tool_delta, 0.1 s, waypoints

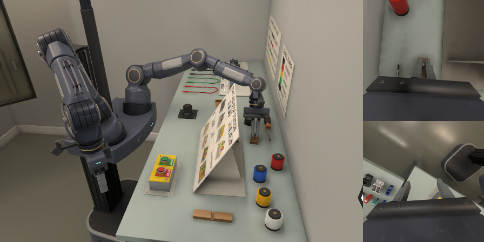R -266 568 609, 0 100 0, -46 0 89, 67. L 305 722 1045, -7 89 -45, -99 0 16, 8. Base. Camera 769, -2 52 85, 100 4 0

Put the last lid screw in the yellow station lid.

R500501500 L476511447500499500492 B500500500
